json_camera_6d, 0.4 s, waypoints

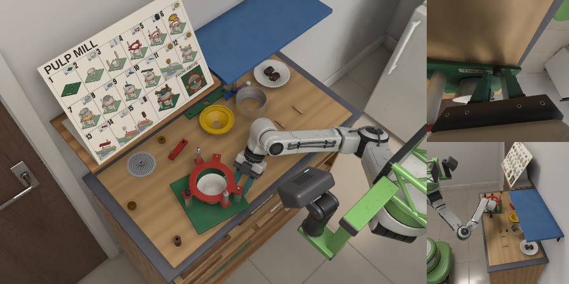R 90 156 1449, -32 84 44, 83 47 -29, 34. Base. Camera 1359, 0 -53 -85
{"arm": {"position": [0.090, 0.156, 1.449], "rotation": [0.454, -0.275, 0.848, 0.833, 0.470, -0.294], "gripper": 0.034}, "base": [0.000, 0.000, 0.000]}

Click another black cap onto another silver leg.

{"arm": {"position": [0.090, 0.159, 1.450], "rotation": [0.451, -0.273, 0.849, 0.832, 0.472, -0.290], "gripper": 0.034}, "base": [0.000, 0.000, 0.000]}
